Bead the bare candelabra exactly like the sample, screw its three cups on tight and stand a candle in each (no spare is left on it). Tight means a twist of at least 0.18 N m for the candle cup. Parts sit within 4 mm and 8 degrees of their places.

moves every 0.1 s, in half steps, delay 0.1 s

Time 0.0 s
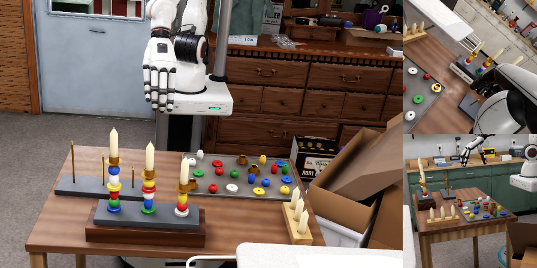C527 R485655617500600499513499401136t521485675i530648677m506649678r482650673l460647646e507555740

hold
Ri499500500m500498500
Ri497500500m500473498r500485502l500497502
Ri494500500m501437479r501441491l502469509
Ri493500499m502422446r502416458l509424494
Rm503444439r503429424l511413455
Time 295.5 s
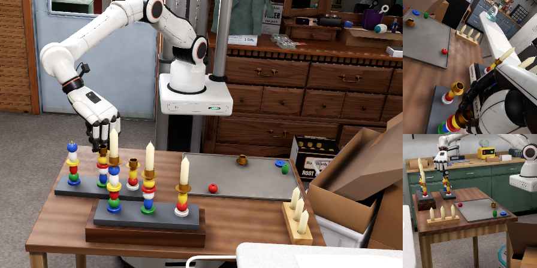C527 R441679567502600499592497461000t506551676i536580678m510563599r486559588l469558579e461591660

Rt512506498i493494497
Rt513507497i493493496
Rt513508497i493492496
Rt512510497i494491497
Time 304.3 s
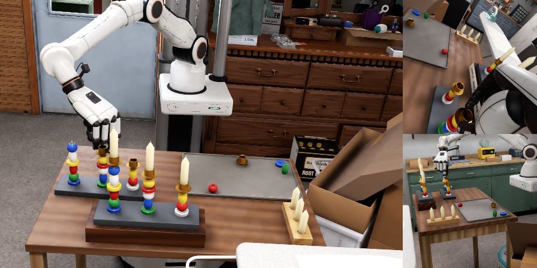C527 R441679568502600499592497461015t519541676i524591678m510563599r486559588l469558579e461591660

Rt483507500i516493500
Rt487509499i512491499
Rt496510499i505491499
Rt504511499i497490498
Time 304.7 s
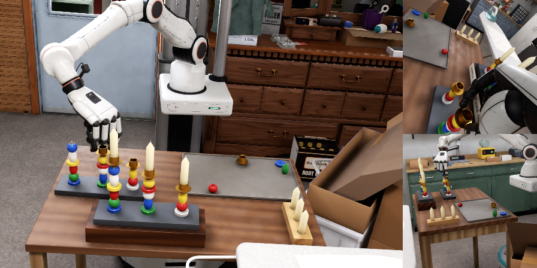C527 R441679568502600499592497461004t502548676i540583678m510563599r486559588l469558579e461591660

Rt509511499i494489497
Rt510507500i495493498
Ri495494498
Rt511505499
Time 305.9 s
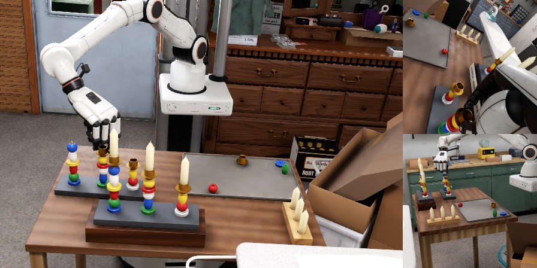C527 R441679567502600499592497461009t519545676i523587678m510563599r486559588l469558579e461591660

Rt501495500i500504500
Rt497497500i504503500
Rt490501500i511500500
Rt484506500i515495500
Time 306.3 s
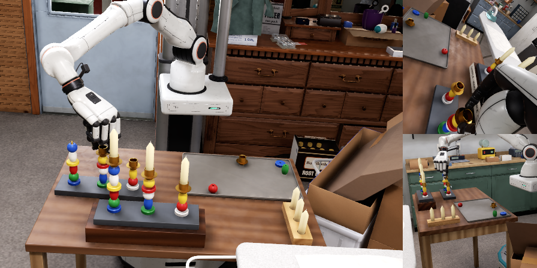C527 R441679568502600499592497461016t519540676i524591678m510563599r486559588l469558579e461591660

Rt484509500i515492500
Rt492509499i508491499
Rt501510499i500490498
Rt508511499i494489497
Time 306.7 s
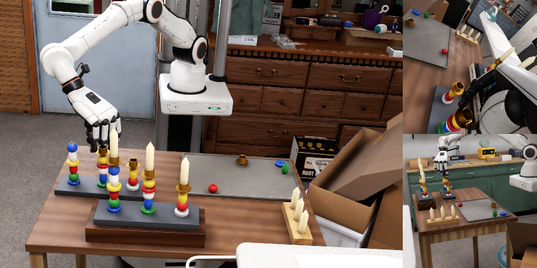C527 R441679568502600499592497461000t503551676i540580678m510563599r486559588l469558579e461591660

Rt509510499i494489497
Rt509506499i495493498
Rt510506499i495494498
Rt511505499i494494497
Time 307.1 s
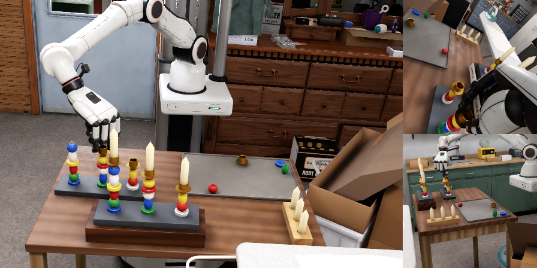C527 R441679568502600499592497461000t505551676i537579678m510563599r486559588l469558579e461591660

Rt512506498i493494497
Rt513506498i493494497
Rt514507497i493493496
Rt514509497i494492496
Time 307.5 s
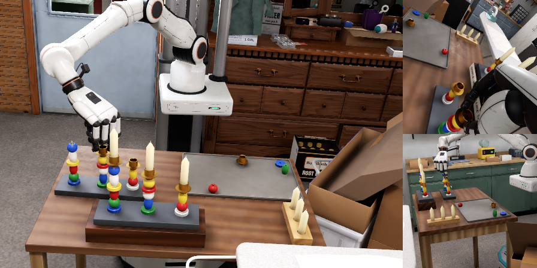C527 R441679568502600499592497461006t512546676i529585678m510563599r486559588l469558579e461591660

Ri495491497
Rt510511497
Rt505507498i498493498
Rt504499499i499500499
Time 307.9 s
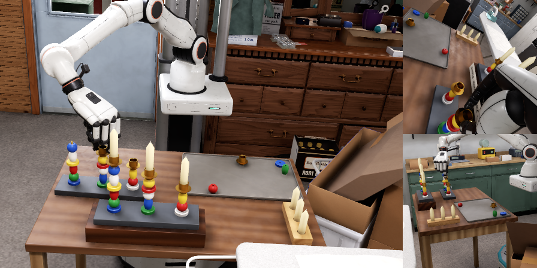C527 R441679568502600499592497461009t518545676i523587678m510563599r486559588l469558579e461591660

Rt503495500i499505500
hold
hold
hold
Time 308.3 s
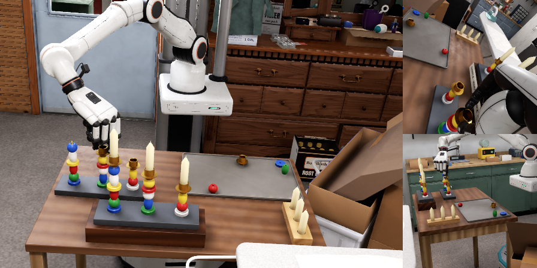C527 R441679568502600499592497461016t521540676i522591678m510563599r486559588l469558579e461591660

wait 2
Rm500500503r500499502l501498503
Rt500500501m499500503r500500503l501498504
Ri499501500m499500503r500500503l500499503
R504484502t500497501i499504500m499500503r500500503l500500502
R504462502m500500503l500499502
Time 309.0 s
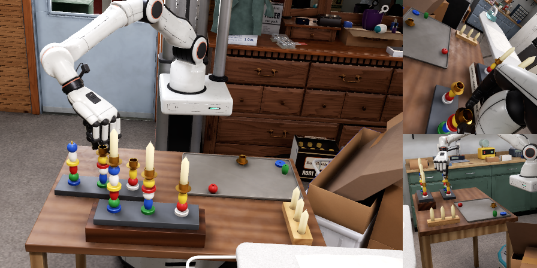C527 R441678568502600499592497461017t521539677i521593678m509563602r486558591l469557583e461591660

R523452513500496500500r500499502
R557466531500492500500m500499502l501499501
R584490544500490500500r500499501
R591510549500488500500
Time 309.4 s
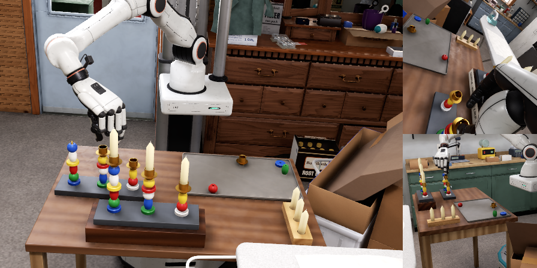C527 R449671572502600498593497464020t521537677i521596678m509562605r486558593l470555585e468581666

R591522549502488500500
R591526549502488500500
R593526551500486498500
R593526551500486498500
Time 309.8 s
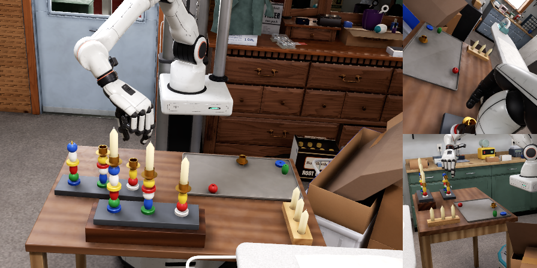C527 R469677582501600499596498473020t521537677i521596678m509562606r486557594l470555585e477572672

R591526551502488498500
R589526548502488498500
R589526548500488498500
R589526548500488498500
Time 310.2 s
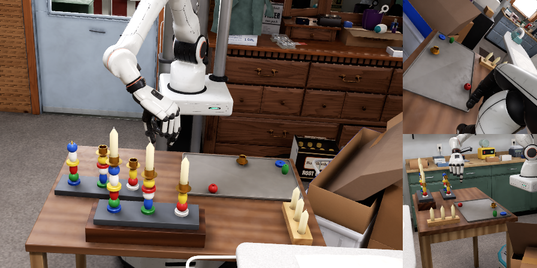C527 R492684593501600499599499483020t521537677i521596678m509562606r486557594l470555585e485566677

R591526549500488498500
R589526548500488498500
R591526551500488498500i501501500m499500500
R589526548500488498500
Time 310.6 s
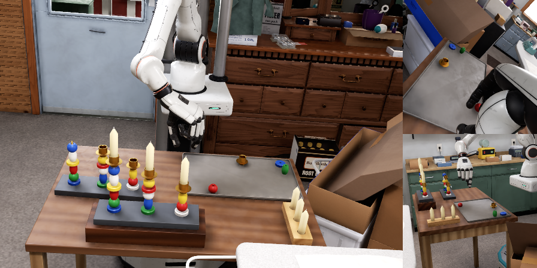C527 R510690603501600500600499491020t521537677i521596678m509562606r486557594l470555585e493563680

R589526548500488496500
R589526548500488496500
R589526548500488498500
R589526546498488498500
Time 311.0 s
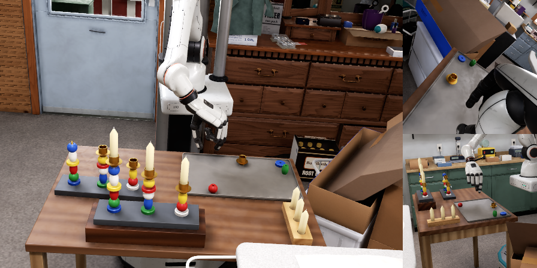C527 R532697614501600500600499502021t521537677i523596678m508562606r486557594l470555585e500562682

R589526548498488496500
R589526548500490496500
R578522541500490498500
R559516531500492498500
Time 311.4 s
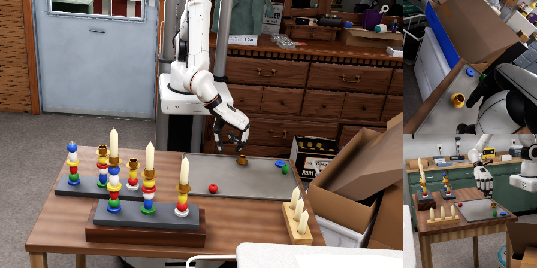C527 R549702623501600501600499509021t521537677i523596678m508562606r486557594l470555585e507562682

R534508520498496496500
R513502508
hold
hold
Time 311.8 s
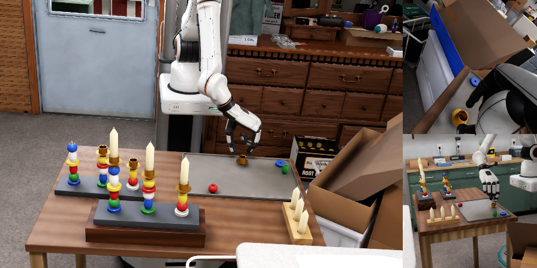C527 R556704626502600500599498512021t521537677i523596678m508562606r486557594l470555585e509563682

R498500502
R502508502
R510522501
R512532501502500498500
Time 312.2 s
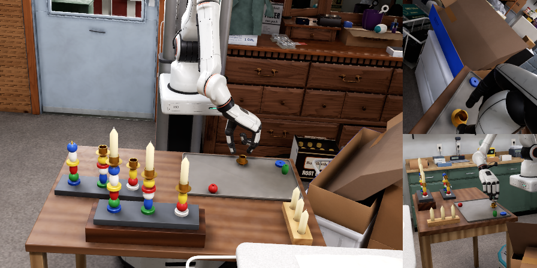C527 R556706626502600500599498512021t521537677i523596678m508562606r486557594l470555585e510564680

R506532503
R500522500
R498508502
hold
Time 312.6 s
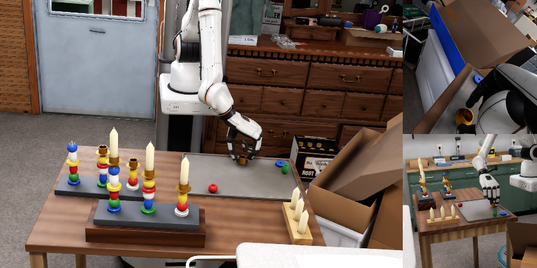C527 R558712626503600501599497512021t521537677i523596678m508562606r486557594l470555585e511566675

hold
hold
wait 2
R496500502
hold
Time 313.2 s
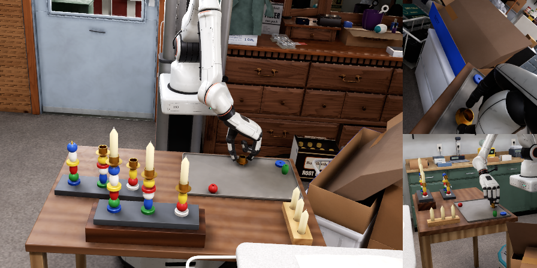C527 R558712627503600501599497512021t521537677i523596678m508562606r486557594l470555585e510566676

hold
hold
Rt500506500i500495500m499500500
hold
Rt500506500i500495500
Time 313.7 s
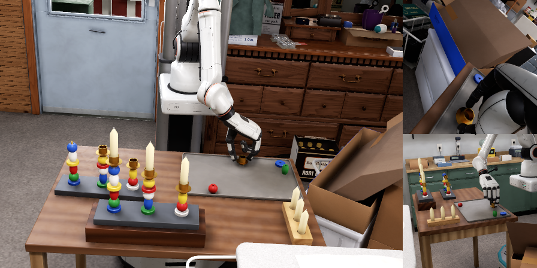C527 R557712627503600501599497512015t521541677i523593679m508562606r486557594l470555585e510566675

Rt501505500i501494500
Rt500505500i501494500
Rt500505500i501494500
Rt500503499i500496499
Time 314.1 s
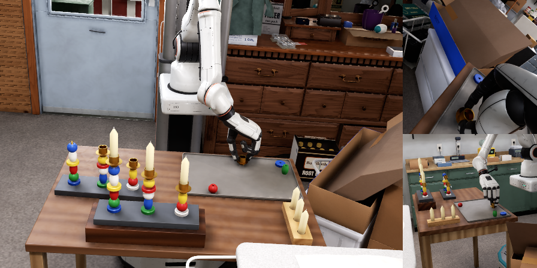C527 R557712627503600501599497512009t521545677i524589679m507562606r486557594l470555585e510566676

Rt501507497i500492497m500500497r500500497l500501498
Rt501511496i501488496m501500495r500500496l501500496
Rt501512496r500500496l501501496
R494486499500502500500t501513497m501500495r500500496l501501496
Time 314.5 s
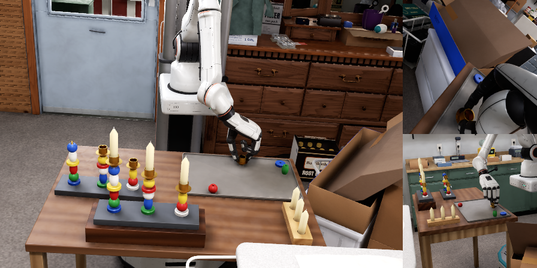C527 R557712627503600501599497512008t521545676i524588678m508562601r486557590l470556581e510566675

R487466494t501512497i500489497m500500496r500500496l501501496
R466454484498506500500m501500496r500501496
R435454472500510500500m501500496r500501496l500501497
R416460464502514500500m500500496r500501496l500501497
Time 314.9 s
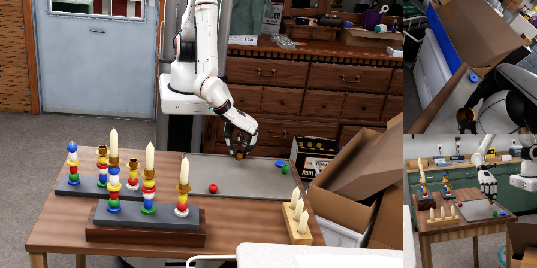C527 R547702622504600500600496506008t521546676i522588678m509562596r486558585l470557576e506563681

R406466459500516500500m500500496r499501496l500501497
R408470459500514502500m500500496r499501497l500501497
R406472459502514502500m500500496r499501497
R406472457502514502500
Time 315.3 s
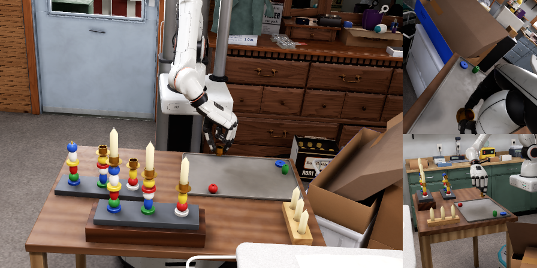C527 R530697614504600500600496496008t521546676i522588678m509562591r486559581l469559573e498562682

R406470459502516504500m500502498r500502499l500501499
R408470459500516504500
R406470459500516502500
R406472459500514502500
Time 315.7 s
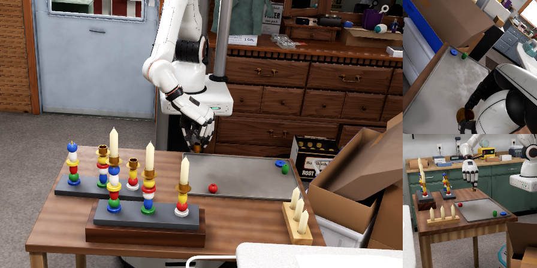C527 R509690605504600499599496484009t521546676i522588678m509564589r486560580l469560572e491563682

R406472459500514502500
R406470457502516502500
R408470459502516504500
R408470459500514504500
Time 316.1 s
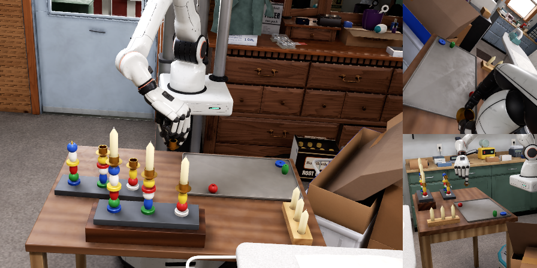C527 R489684595504600500596496473009t521546676i522588678m509564589r486560580l469560572e484565680

R410470460500514502500
R408470459500516502500
R408472459500516502500
R410472462500516502500
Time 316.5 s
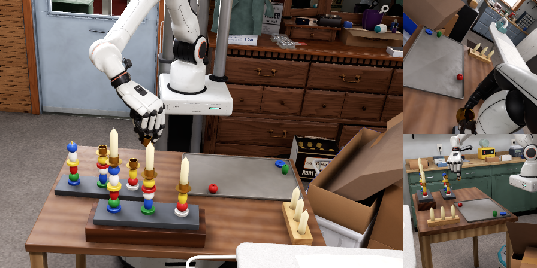C527 R468677586503600499592497462009t521546676i522588678m509564589r486560580l469560572e476569676

R410470460498516502500
R410470460498514502500
R410470462500514502500
R410470462500516504500
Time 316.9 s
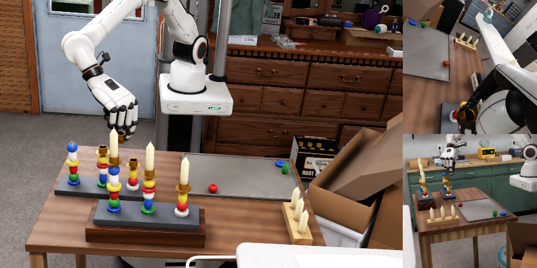C527 R448671577504600499588496452009t521546676i522588678m509564589r486560580l469560572e467577671

R410470460498516504500
R410470460498516502500
R412474462500516502500
R425484467498514502500
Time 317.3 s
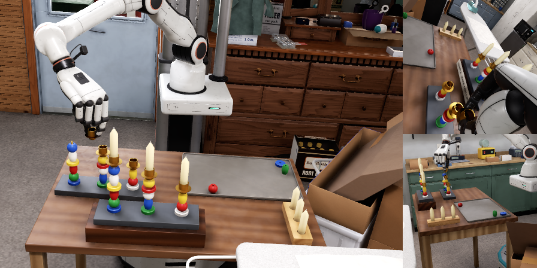C527 R426664567503600499580497440009t521546676i522588678m509564589r486560580l469560572e457588665

R450498476498508502500
R473506487498504504500
hold
hold
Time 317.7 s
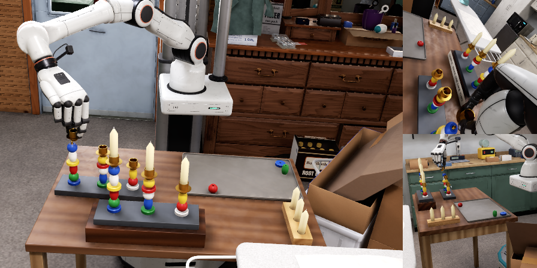C527 R420665565502600499579497438009t521546676i522588678m509564589r486560580l469560572e453596662

hold
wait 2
Rt500511497i501488496r499501499
R504496502
hold
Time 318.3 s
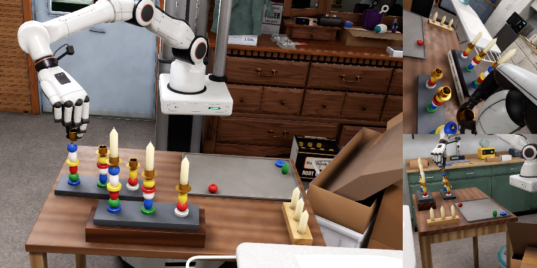C527 R420665565502600498579498438009t520546676i522588678m509564589r485561580l469560572e454595663

hold
hold
R497500510500500498500
R490504519501500494500
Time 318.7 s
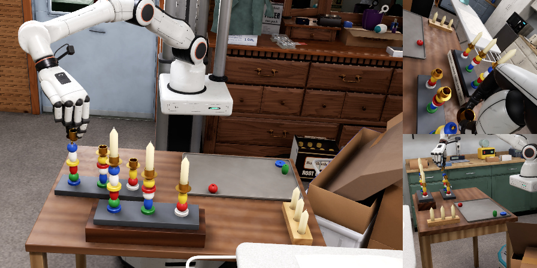C527 R420665565502600498579497438009t520546676i522588678m509564589r485561579l469560572e453595663

R485506522501500494500
R488506519500500496500
R497506512
R499506506502500498500
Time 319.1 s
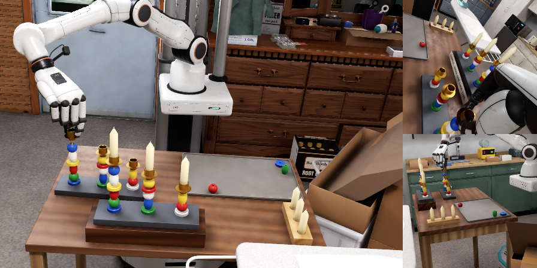C527 R418667569506600499578495438009t520546676i522588678m509564589r485561579l469560572e451596664

R502506502
R502508502
R504506502
R502504502
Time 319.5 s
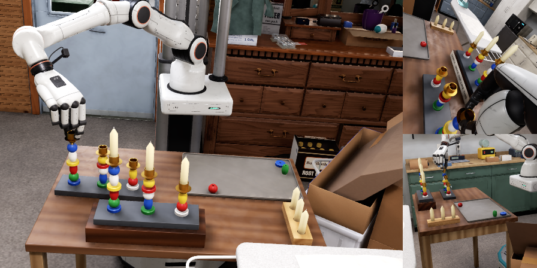C527 R418669569506600499578495438009t520546676i522588678m509564589r485561579l469560572e451597663

R502502502
R502500502
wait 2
Rt501505499i501495499m500500502r500499501l500500501
Rt500496500i500504500m500500503r500499503l500499502
Rt498496500i502505500m500499504r500499504l501499503
